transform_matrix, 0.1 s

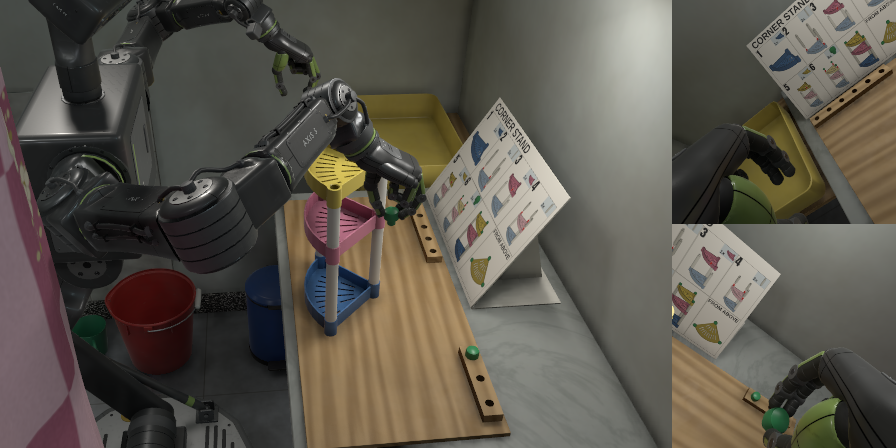R 511 -176 325, 1 0 -100, 100 0 1, 17, tips 15 29 124, 24 61 125, 6 62 125, -11 42 56, -22 41 51. L 391 348 293, 0 0 -100, -100 0 0, 35, tips 15 -22 124, 23 -71 125, 7 -71 125, -10 -40 66, -21 -39 60. Base. Camera 300 -1072 957, 11 80 -59, 99 -12 2
right matrix: 0.001 1.000 0.015 0.511 1.000 -0.001 -0.001 -0.176 -0.001 0.015 -1.000 0.325; gripper: 0.017; thumb: 0.015 0.029 0.124; index: 0.024 0.061 0.125; middle: 0.006 0.062 0.125; ring: -0.011 0.042 0.056; little: -0.022 0.041 0.051
left matrix: -0.003 -1.000 0.004 0.391 -1.000 0.003 -0.002 0.348 0.002 -0.004 -1.000 0.293; gripper: 0.035; thumb: 0.015 -0.022 0.124; index: 0.023 -0.071 0.125; middle: 0.007 -0.071 0.125; ring: -0.010 -0.040 0.066; little: -0.021 -0.039 0.060
base: 0.000 0.000 0.000

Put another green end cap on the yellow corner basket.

right matrix: -0.001 1.000 0.010 0.478 1.000 0.001 0.002 -0.154 0.002 0.010 -1.000 0.365; gripper: 0.003; thumb: 0.017 0.043 0.120; index: 0.023 0.054 0.123; middle: 0.006 0.055 0.123; ring: -0.011 0.043 0.056; little: -0.021 0.041 0.052
left matrix: -0.003 -1.000 0.005 0.391 -1.000 0.003 -0.002 0.348 0.002 -0.005 -1.000 0.293; thumb: 0.015 -0.021 0.124
base: 0.000 0.000 0.001
